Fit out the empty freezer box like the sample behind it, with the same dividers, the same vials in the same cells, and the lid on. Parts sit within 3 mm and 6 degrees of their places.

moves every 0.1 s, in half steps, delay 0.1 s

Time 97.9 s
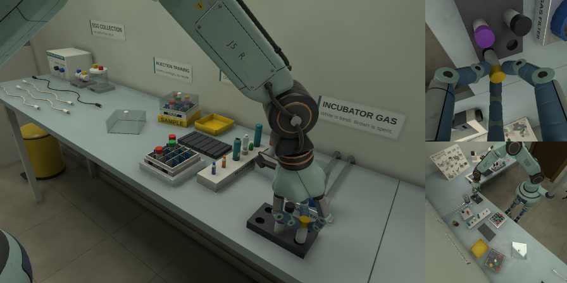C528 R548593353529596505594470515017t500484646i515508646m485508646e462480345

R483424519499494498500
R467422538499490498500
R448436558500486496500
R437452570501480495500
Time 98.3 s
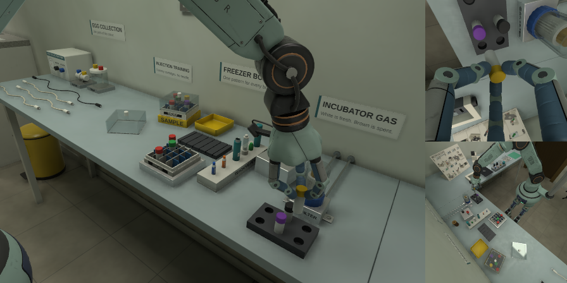C528 R542576361531595507592468522017t500484646i515508646m485508646e450469346

R430468578501476495500
R428480582500476496500
R429488584499478498500
R430494583500478500500
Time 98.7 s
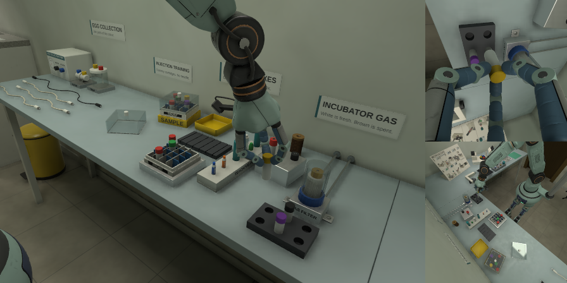C528 R526571378533594512586465537017t500484646i515508646m485508646e437461350

R429498584501476502500
R429502584499476503500
R427504585499476503500
R427508585499476503500m509496496
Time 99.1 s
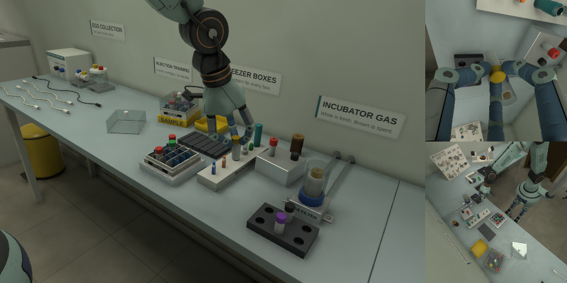C528 R512571394530594516579466550017t500484646i515508646m485508646e431459353

R430512583500476504500
R430516583501476506500
R429520581500476507500
R431524580499478505500
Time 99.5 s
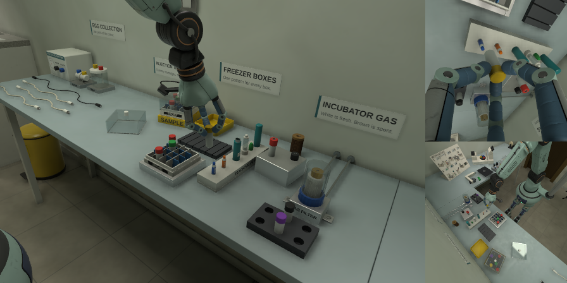C528 R497573412524595521570468564017t500484646i515508646m485508646e427459357

R438526576500482504500
R445528565500488504500
R460530547499492503500
R474528531501496502500
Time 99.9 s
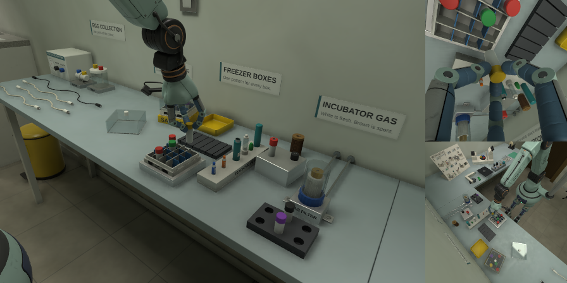C528 R483579427519596522563471572017t500484646i515508646m485508646e427462364

R488518514
hold
hold
hold
